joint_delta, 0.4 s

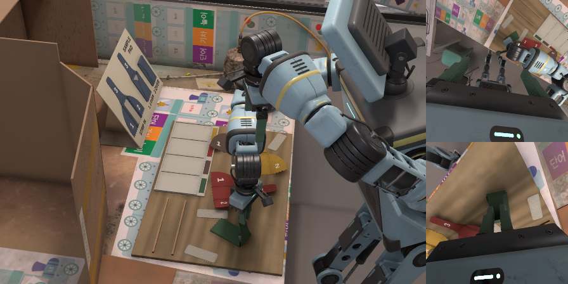R joints 93 17 -99 98 77 -79 -54, 411 -25 877, -1 1 -100, 69 73 0, 13. L joints 146 17 -93 77 -54 106 -116, 433 68 1325, 0 0 -100, 0 -100 0, 110. Torso joints 482. Base. Camera 735 1190 2251, -13 -75 -65, -99 16 3

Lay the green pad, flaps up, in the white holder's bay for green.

R477525477425490550412500 L501500500500500501500500 B500500500
